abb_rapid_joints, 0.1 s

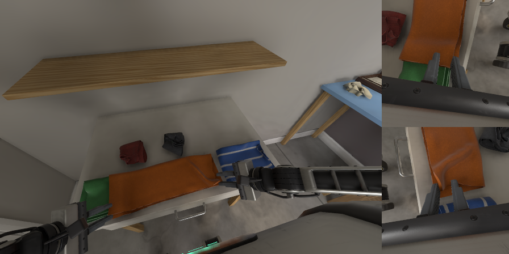R joints -2 76 -56 131 -165 19 -20, 269 -174 844, 42 57 -71, 86 -1 51, 22. L joints 25 86 -83 141 8 -30 -6, 252 206 868, 42 -43 -80, -89 1 -46, 22. Torso joints 474. Base. Head -14 49. Camera 116 -19 1344, 64 -16 -75, -25 -97 0
T_ROB_R: MoveAbsJ [-2.4,76.1,-55.5,131.2,-165.1,19.2,-19.7], vmax, fine, tool0;
T_ROB_R: g_MoveTo 22.0;
T_ROB_L: MoveAbsJ [24.6,86.1,-83.4,140.7,7.6,-29.6,-6.0], vmax, fine, tool0;
T_ROB_L: g_MoveTo 21.6;
Set_torso [473.8];
Set_base [0.0,0.0,0.0];
Set_head [-14.2,48.6];

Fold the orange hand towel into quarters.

T_ROB_R: MoveAbsJ [-9.1,79.0,-49.1,133.2,-164.9,17.9,-19.4], vmax, fine, tool0;
T_ROB_L: MoveAbsJ [28.2,88.4,-82.3,141.1,24.7,-29.0,-17.0], vmax, fine, tool0;
